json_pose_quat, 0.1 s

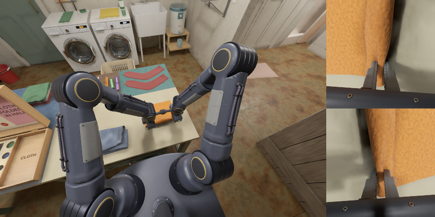R 408 -202 851, 19 -1 -98, 98 0 19, 12. L 406 -39 851, 19 0 -98, -98 0 -19, 11. Base. Head -16 56. Camera 42 -20 1557, 54 -16 -83, -28 -96 0
{"right": {"position": [0.408, -0.202, 0.851], "rotation": [0.068, 0.703, 0.705, 0.064], "gripper": 0.012}, "left": {"position": [0.406, -0.039, 0.851], "rotation": [0.065, -0.706, 0.702, -0.067], "gripper": 0.011}, "base": [0.000, 0.000, 0.000], "head": [-0.282, 0.971]}

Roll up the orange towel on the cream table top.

{"right": {"position": [0.409, -0.203, 0.856], "rotation": [0.022, 0.705, 0.709, 0.018], "gripper": 0.009}, "left": {"position": [0.409, -0.038, 0.857], "rotation": [0.020, -0.709, 0.705, -0.018], "gripper": 0.009}}
